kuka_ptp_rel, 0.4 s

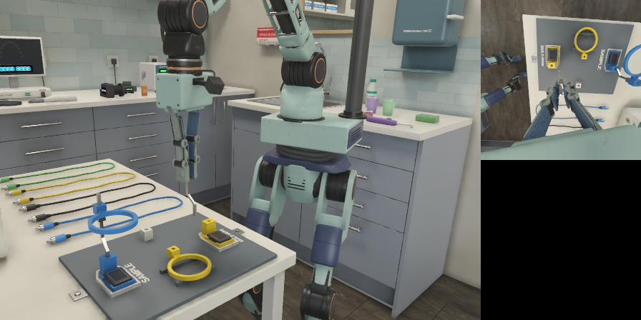R joints 7 38 7 83 -4 59 91, 596 -21 140, 0 1 -100, 100 0 0, 11. Torso joints 393. Camera 1163 403 367, -84 -46 -28, -48 88 2

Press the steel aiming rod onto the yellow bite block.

PTP_REL {A1 -4.49, A2 -2.81, A3 -3.64, A4 5.75, A5 2.20, A6 -3.25, A7 16.31}
GRIP(0.1)
